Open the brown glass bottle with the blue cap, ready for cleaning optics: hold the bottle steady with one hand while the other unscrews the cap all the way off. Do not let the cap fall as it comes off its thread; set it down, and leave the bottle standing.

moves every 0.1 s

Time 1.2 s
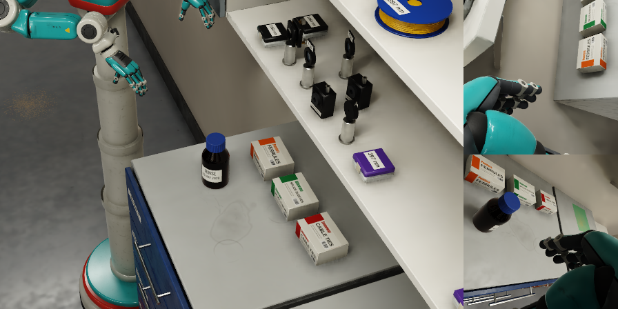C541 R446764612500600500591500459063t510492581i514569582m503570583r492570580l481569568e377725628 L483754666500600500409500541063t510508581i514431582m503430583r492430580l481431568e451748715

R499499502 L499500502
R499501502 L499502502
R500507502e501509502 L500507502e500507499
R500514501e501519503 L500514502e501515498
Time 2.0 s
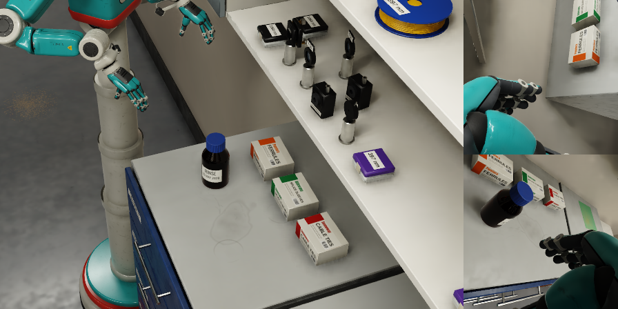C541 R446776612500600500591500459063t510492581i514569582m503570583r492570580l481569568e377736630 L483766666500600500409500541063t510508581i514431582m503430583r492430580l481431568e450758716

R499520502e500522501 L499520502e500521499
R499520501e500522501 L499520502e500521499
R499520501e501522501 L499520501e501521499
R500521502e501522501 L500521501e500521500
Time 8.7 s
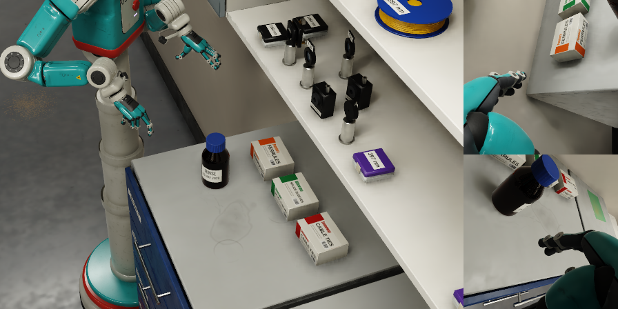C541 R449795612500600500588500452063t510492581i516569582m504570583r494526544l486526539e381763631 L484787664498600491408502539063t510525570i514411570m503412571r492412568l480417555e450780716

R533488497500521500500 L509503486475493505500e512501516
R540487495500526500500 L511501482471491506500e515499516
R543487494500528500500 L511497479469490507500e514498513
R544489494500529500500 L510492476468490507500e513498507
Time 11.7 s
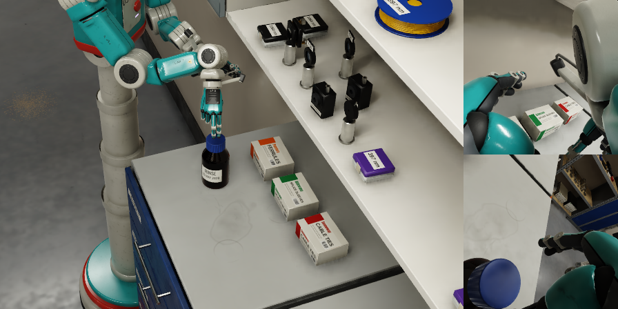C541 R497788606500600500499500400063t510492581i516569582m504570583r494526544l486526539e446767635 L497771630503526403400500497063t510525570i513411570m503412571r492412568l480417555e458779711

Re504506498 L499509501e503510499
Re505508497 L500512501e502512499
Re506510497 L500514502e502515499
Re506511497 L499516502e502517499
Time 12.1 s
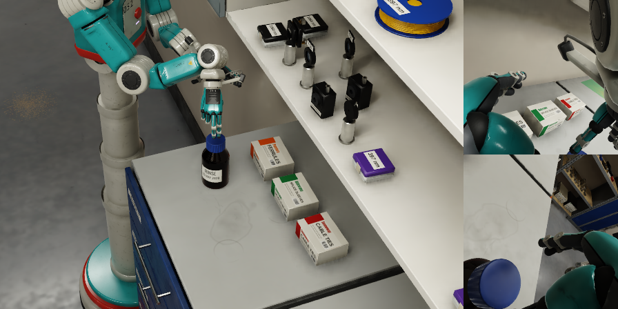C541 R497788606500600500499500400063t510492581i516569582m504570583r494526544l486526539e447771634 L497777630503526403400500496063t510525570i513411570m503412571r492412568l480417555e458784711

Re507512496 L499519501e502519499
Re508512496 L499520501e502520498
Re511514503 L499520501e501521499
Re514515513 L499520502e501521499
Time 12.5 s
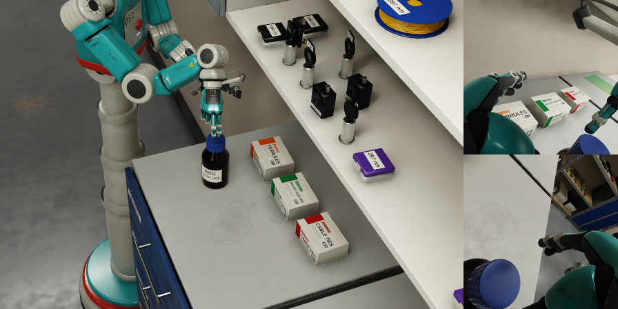C541 R497787606500600500499500400063t510492581i516569582m504570583r494526544l486526539e450777633 L497786630503526403400500497063t510525570i513411570m503412571r492412568l480417555e458793711

Re516515516 L499520502e502521499
Re515513514 L499519502e503521499
Re514510511 L499517501e503519498
Re512508509 L499516501e502516498
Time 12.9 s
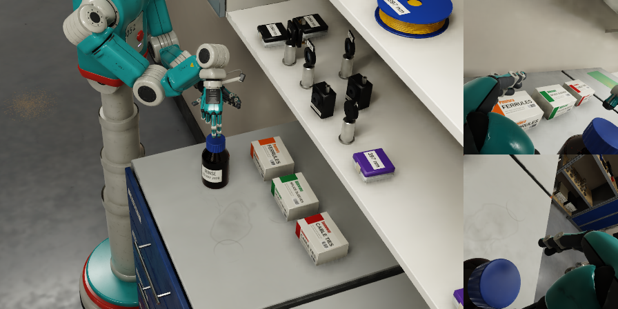C541 R497787606500600500499500400063t510492581i516569582m504570583r494526544l486526539e456783639 L497794630503525403400500497063t510525570i513411570m503412571r492412568l480417555e459802711

R498500501e510506507 L499514501e502514499
Re507504505 L499511501e502511499
L499507501e502507499
L499504501e502504499
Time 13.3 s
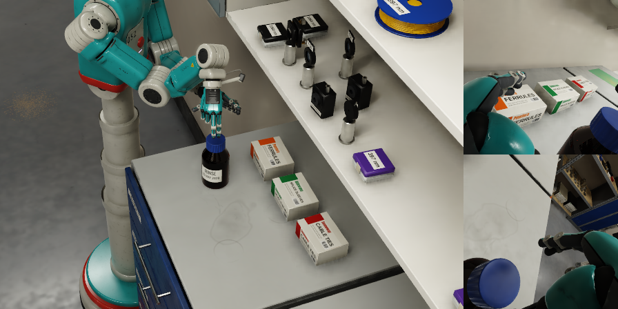C541 R497787606500600500499500400063t510492581i516569582m504570583r494526544l486526539e459786642 L497798630503525403400500497063t510525570i513411570m503412571r492412568l480417555e459807711

Le502502499
hold
hold
hold
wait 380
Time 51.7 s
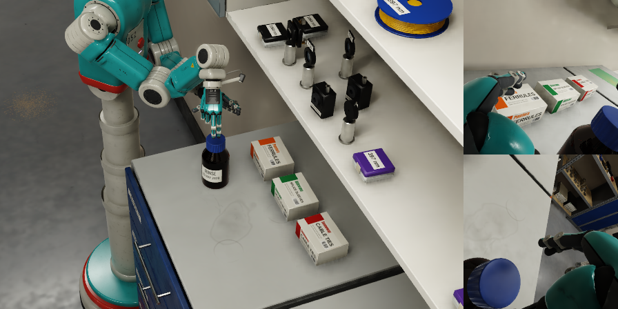C541 R497788606500600500499500400063t510492581i516569582m504570583r494526544l486526539e459786641 L497799630503526403400500497063t510525570i513411570m503412571r492412568l480417555e459807711

hold
hold
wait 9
R499502501 L499502501
R499509501e502508502 L499509501e501508499
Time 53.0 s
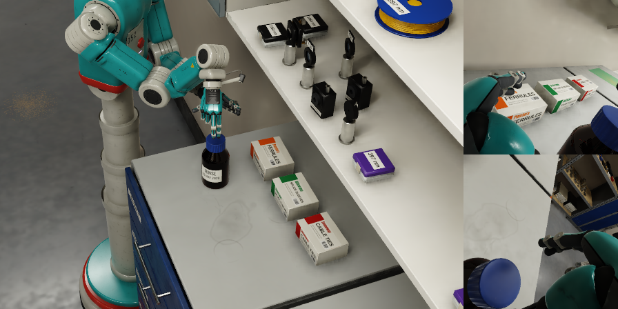C541 R497788606500600500499500400063t510492581i516569582m504570583r494526544l486526539e459786641 L497799630503526403400500497063t510525570i513411570m503412571r492412568l480417555e459807711

R499516501e503515502 L499515501e502516499
R499516501e503517501 L499516501e503519498
R499510501e502511500 L499511501e502513499
L499504501
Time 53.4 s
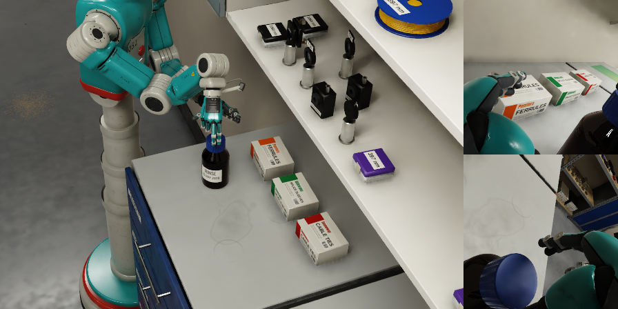C541 R497794606500600500499500400063t510492581i516569582m504570583r494526544l486526539e460793642 L497805630503526403400500497063t510525570i513411570m503412571r492412568l480417555e459814711

hold
hold
hold
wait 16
L499500500
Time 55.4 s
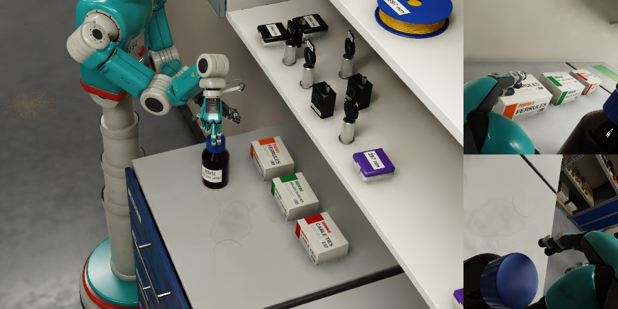C541 R497794606500600500499500400063t510492581i516569582m504570583r494526544l486526539e460793642 L497805630503526403400500497063t510525570i513411570m503412571r492412568l480417555e459814711

R498499500 L501507495500502500500
R498499498500501500500 L503515489500505500500e512496496
R498500497500507500500 L504523483500507500500e519493493
R498500498500514500500 L504526477500508500500e521490487
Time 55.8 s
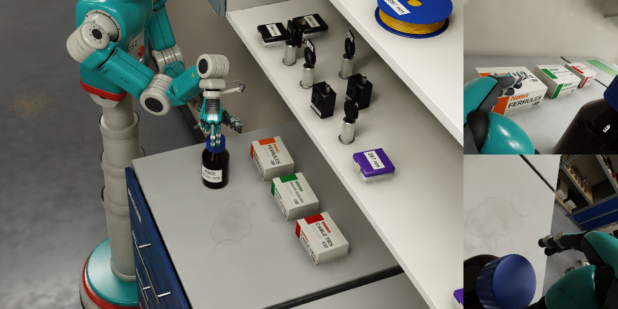C541 R497794605500600500495500400063t510492581i516569582m504570583r494526544l486526539e460792642 L498811626497526403400500503063t510525570i513411570m503412571r492412568l480417555e462813709

R498499499500523500500e511487507 L502521471501507500500e517487477
R498499499500529500500 L498512467501506499500e511484469
R498499500499528500500 L496506468e504483467
R498499500499522500500 L496503473500501500500t500498502i500504502m500504503r500504503l501502503e498483468
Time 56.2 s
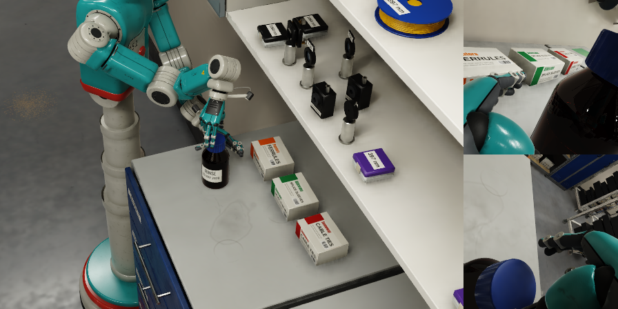C541 R496794604500600500459500409063t510492581i516569582m504570583r494526544l486526539e464787644 L498818612490526404401501511063t510525570i513411570m503412571r492412568l480417555e467807698

R498499501500512500500 L496502480t500497503e496485474
L496501486e496487480
L497500494i501500499r500501501e498492488
Li501499498
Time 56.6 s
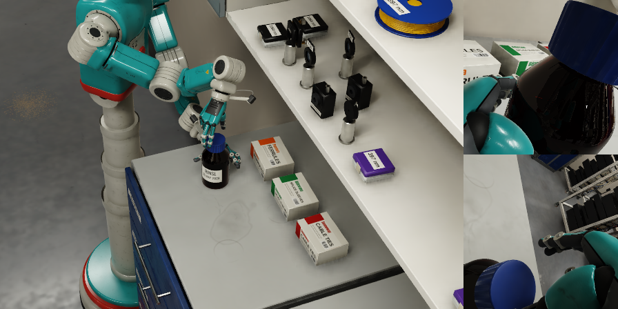C541 R496794604500600500450500414063t510492581i516569582m504570583r494526544l486526539e465784645 L497819605489526404401500511063t510522573i513417575m503416574r492416571l480419557e465802690

Lt498499500i501498498
L500499502t500498501i500507503m500505503r500505504l501504504
Lt500496504i500517508m500505504
Li500516507m500505504r500505504l501504504
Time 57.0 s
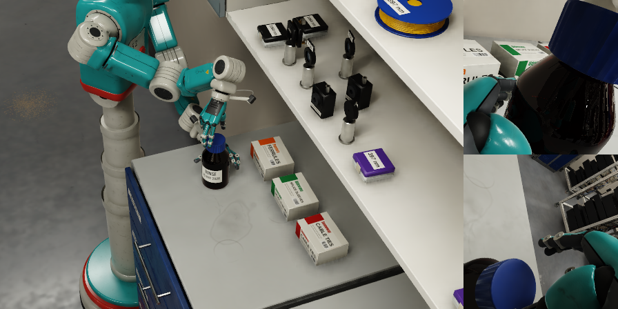C541 R496794604500600500450500413063t510492581i516569582m504570583r494526544l486526539e465784645 L497819605489526404401500511063t509520574i514425580m503419576r492419574l481422560e465802690

Lt501501498m500505503r500506503l500504504
Lt501503497i500501500m500506503r500506503l500504504
Li500499500m500506503r500506503l500504503
Lt500500499m500505503r500504503l500508505
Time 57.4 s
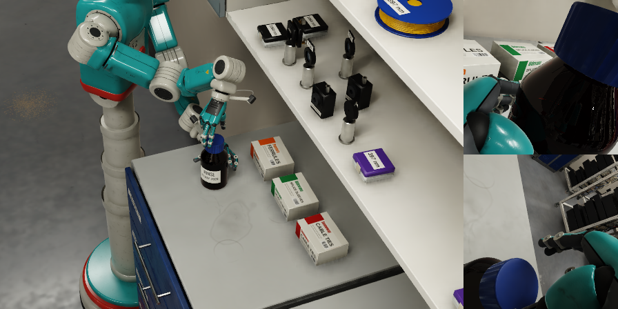C541 R496794604500600500450500413063t510492581i516569582m504570583r494526544l486526539e465784645 L497819605489526404401500511063t510523572i514431582m503426580r492426578l481427565e465802690

Lm500504503r500504502
Lt500500499m500505502r500505502l500504503
Lm500505501r500506501
Lm500506500
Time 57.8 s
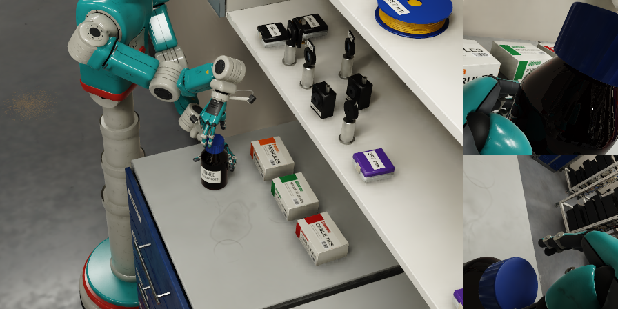C541 R496794604500600500450500413063t510492581i516569582m504570583r494526544l486526539e465784645 L497819605489526404401500511063t510523571i514430582m503431583r492431580l481433568e465802690

Lr500505500l500502501
Lm500505500r500504500l500504502
Lt500501500m500505500r500504500
Lm500505500r500505500
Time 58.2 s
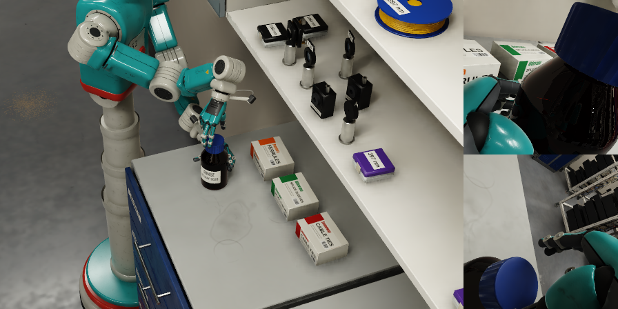C541 R496794604500600500450500413063t510492581i516569582m504570583r494526544l486526539e465784645 L497819605489526404401500511063t510524570i514430582m503437583r492436580l481436570e465802690

Lt500495503i500504501m500502500r500502500l501502501
Lt501480511i499515503m500506500r500503500
Lt502463513i499526502m500511499r500505500
Lt503458510i499527500m500515498r500508500
